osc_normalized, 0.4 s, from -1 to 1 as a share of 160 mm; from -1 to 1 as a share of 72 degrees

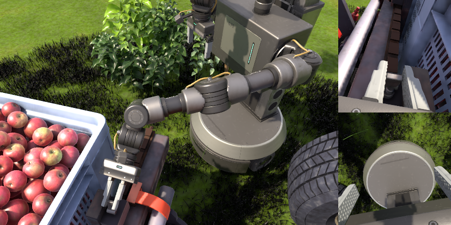R 314 -33 788, 0 0 -100, 0 -100 0, 110. L 846 323 642, 66 63 -41, 69 -73 1, 22. Camera 839 674 1384, -32 -58 -75, -87 49 -1

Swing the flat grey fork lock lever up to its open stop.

[0.000, 0.000, 0.000, 0.000, 0.000, 0.000, -1.00, 0.007, 0.007, 0.001, 0.000, 0.000, 0.000, 0.71]
